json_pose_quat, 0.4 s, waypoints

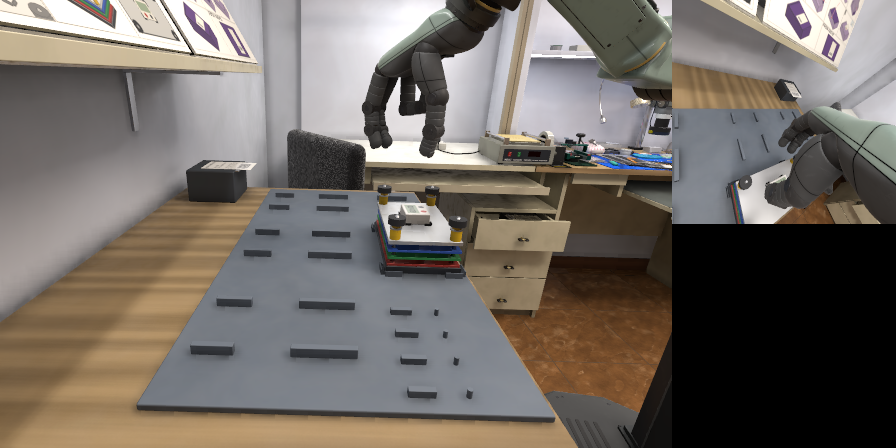R 561 158 202, 0 0 -100, 76 -65 0, 64, tips 19 15 149, 31 97 150, 8 98 150, -13 48 79. Base. Camera 570 716 281, 14 -92 -36, -99 -16 3
{"arm": {"position": [0.561, 0.158, 0.202], "rotation": [0.001, -0.910, -0.416, 0.001], "gripper": 0.064, "thumb": [0.019, 0.015, 0.149], "index": [0.031, 0.097, 0.150], "middle": [0.008, 0.098, 0.150], "ring": [-0.013, 0.048, 0.079]}, "base": [0.000, 0.000, 0.000]}

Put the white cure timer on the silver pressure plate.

{"done": true}
